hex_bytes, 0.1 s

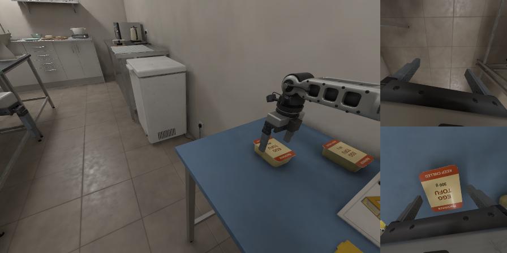R 296 356 433, -1 100 0, 91 1 42, 110. L -525 279 376, 0 100 0, -97 0 -24, 110. Base. Camera 417, 0 55 83, 100 0 0

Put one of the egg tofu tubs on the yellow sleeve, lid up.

7FC80188D800800800000800800800800800800000800800800
